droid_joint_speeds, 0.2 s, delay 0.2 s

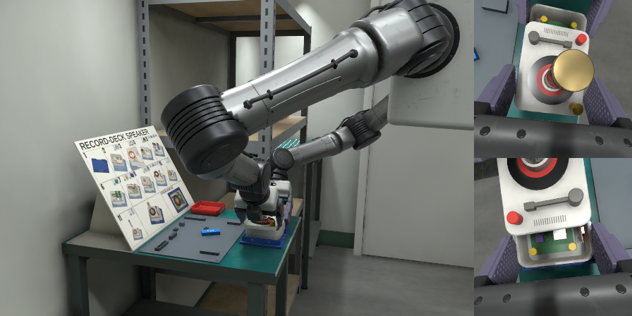R joints 49 23 -84 89 88 -51 -59, 416 37 43, -23 63 -74, 94 34 0, 87. L joints 54 55 -99 119 46 -28 7, 379 134 78, 23 -63 -74, -94 -34 0, 86. Torso joints 431. Base. Camera -149 964 410, 58 -79 -18, -81 -59 1

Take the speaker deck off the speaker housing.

[0.00, 0.00, 0.00, 0.00, 0.00, 0.00, 0.00, 0.14, 0.05, 0.45, -0.24, 0.14, 0.20, 0.29, -0.39, 0.22, 0.000, 0.000, 0.000, 0.00]
